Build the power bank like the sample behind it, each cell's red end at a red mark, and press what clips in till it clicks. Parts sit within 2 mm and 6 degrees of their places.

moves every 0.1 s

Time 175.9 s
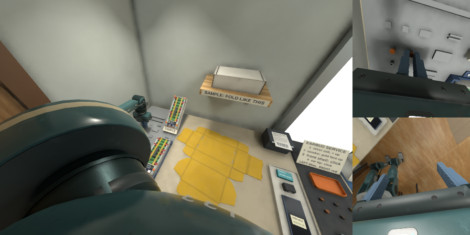C541 R614555202499600500568501427110e589518133 L445650395501600499594499465010e422580326 E547541

L502487498
L510479492
L521475485
L531478478e494500494
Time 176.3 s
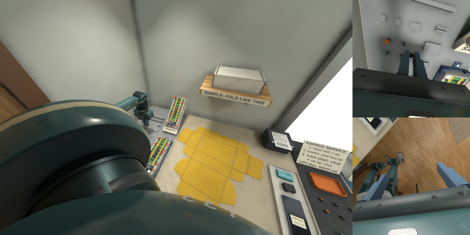C541 R614555202499600500568501426110e589518133 L451641391500600500594500465010e418577325 E547541

L537485473e498505494
L540493470e502509495
L541498470e506511496
L541501470e509512498
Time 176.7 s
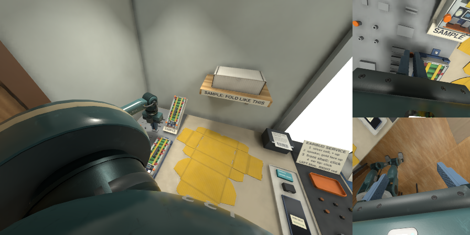C541 R614556202499600500568501426110e589518133 L468638378500600499594500465010e418580322 E547541

L542501470e511513499
L541501470e514514500
L540502471500500500500e517515500
L534505476e516514500
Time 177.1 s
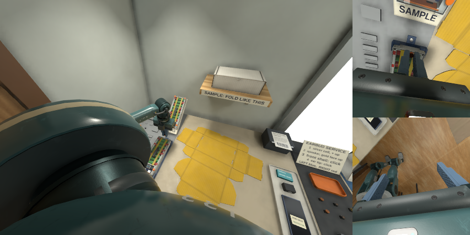C541 R614556202499600500568501426110e589518133 L485639366500600500594500465010e424586322 E547541

L526507482e514513499
L515505490
L505502496
hold
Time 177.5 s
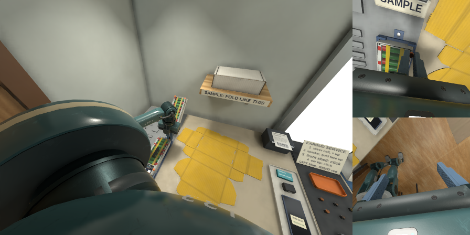C541 R614555202499600500568501427110e589518133 L491640362500600499594500465010e428589322 E547541

hold
hold
hold
L499500501
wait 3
L500502500
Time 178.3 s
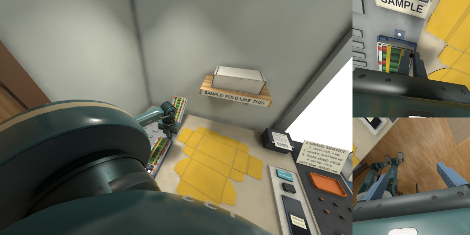C541 R614555202499600500568501426110e589518133 L490640363500600499594500465010e428589322 E547541

L500504500
L500505500
L500506500
L500507500
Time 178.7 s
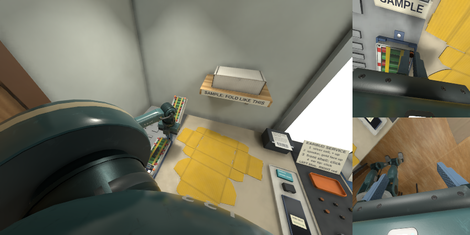C541 R614555202499600500568501427110e589518133 L490642363500600499594500465010e428590322 E547541

L500506500
L500504500
hold
hold
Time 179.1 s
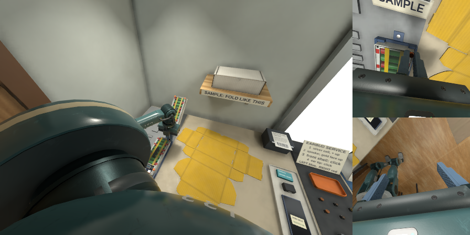C541 R614555202499600500568501427110e589518133 L490644363500600499594500465010e428590321 E547541

hold
L500500500500500500510
L500500500500500500506
hold
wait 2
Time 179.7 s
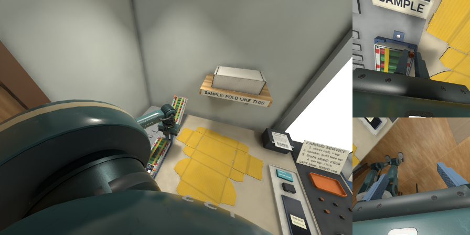C541 R614555202499600500568501427110e589518133 L490644363500600499594500465016e428590321 E547541

L500496500
L499493500
L494494503
L490499504
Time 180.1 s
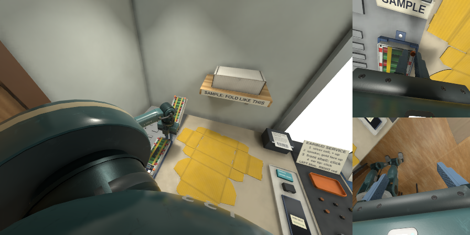C541 R614555202499600500568501427110e589518133 L489642363500600500594500465016e427589322 E547541

L492507503
L497513500
L499514499
L499515499
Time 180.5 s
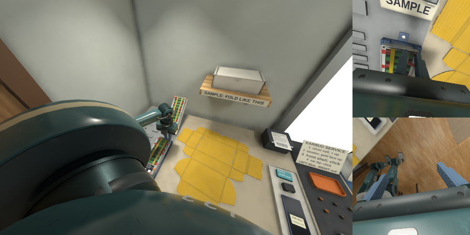C541 R614556202499600501568501426110e589518134 L487643365501600500594499465016e426589322 E547541

L499516499
L499514499
L499506500
L499499500
L499497500
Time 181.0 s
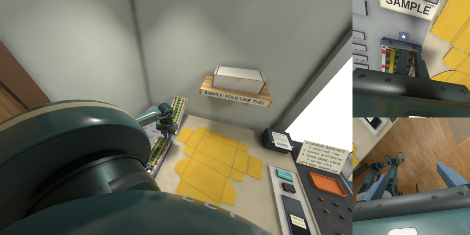C541 R614555202499600500568501427110e589518133 L487642364501600499594499465016e425588321 E547541

hold
hold
hold
L490497508
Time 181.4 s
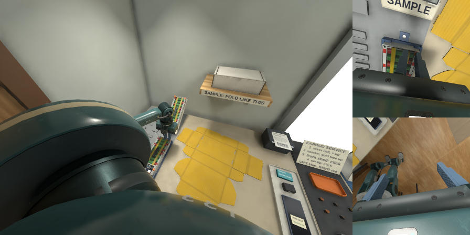C541 R614555202499600500568501426110e589518133 L487642364500600499594500465016e425588321 E547541

L478495516500500500505e490491500
L465496524e485488499
L457499529e484486499
L452500533e485484500
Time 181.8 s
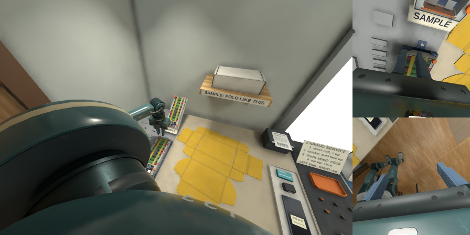C541 R614555202499600500568501427110e589518133 L476640371500600499594500465021e420583321 E547541

L452500533e489485502
L452500533e492487503
L453500534e496488506
L452503533e499490508
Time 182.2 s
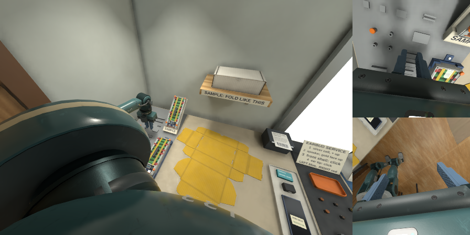C541 R614555202499600500568501426110e589518133 L454641387500600499594499465021e416578323 E547541

L454506532e504492510
L462510527e508496510
L471512520
L484509511
